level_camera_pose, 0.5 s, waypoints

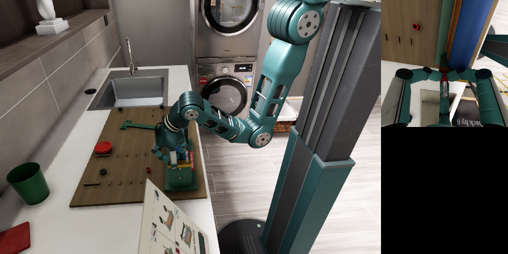R -74 540 586, 0 100 0, 96 0 -28, 11, tips 0 -14 136, 12 7 135, -11 7 136. Base. Camera 672, -1 56 83, 100 2 0
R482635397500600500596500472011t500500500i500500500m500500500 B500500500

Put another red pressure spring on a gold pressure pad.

R482635397500600500596500472015t500497500i502501500m498501500
